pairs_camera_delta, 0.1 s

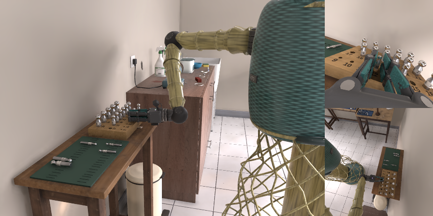R -149 37 1307, -99 2 11, 10 -31 95, 18. Camera 510, 0 -95 -31

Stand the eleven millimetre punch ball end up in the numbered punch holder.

position x=+19 y=-9 z=-7 rotation rx=+0.9 ry=+0.3 rz=-1.1
